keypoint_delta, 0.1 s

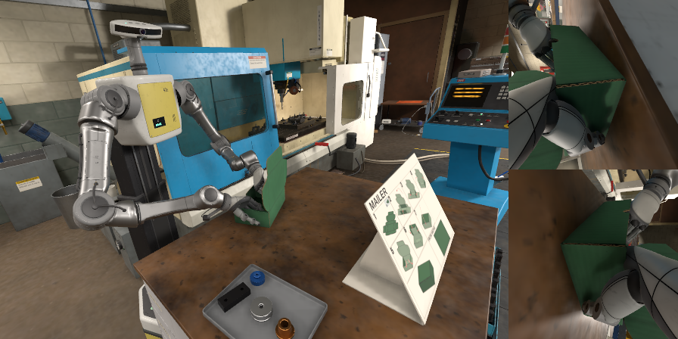R -33 531 807, 70 66 -28, 36 0 93, 5, tips 17 39 134, 24 61 134, 7 61 135, -11 61 131. L 47 532 1013, 75 63 -22, 31 -3 95, 6, tips 16 -37 135, 24 -59 133, 6 -59 134, -11 -59 131. Base. Camera 1404, -3 36 93, 100 9 0

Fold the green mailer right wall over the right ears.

R500503500501497496504497505t500499500i500501500m500502500r500502500 L499504499503498503500498494t500501499i500498500m500498500r500498500 B500500500
